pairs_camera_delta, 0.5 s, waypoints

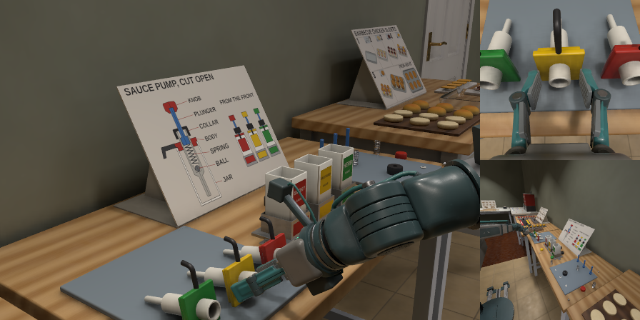R 21 172 733, -62 46 64, 60 -24 76, 50. Base. Camera 425, -1 -96 -29

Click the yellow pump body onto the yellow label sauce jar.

position x=+0 y=+0 z=+0 grip=-50
